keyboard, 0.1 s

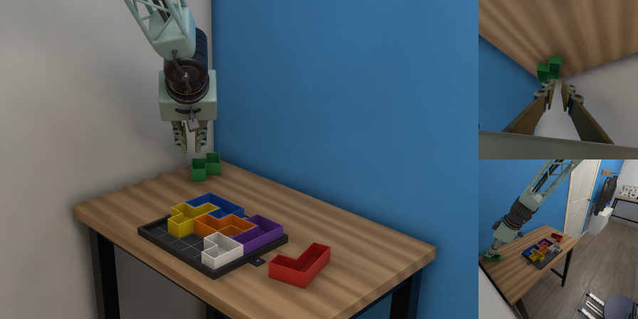R -116 517 1388, -4 76 65, -100 0 -6, 19. Camera 607, 0 37 93, 100 0 0

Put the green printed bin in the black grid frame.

-
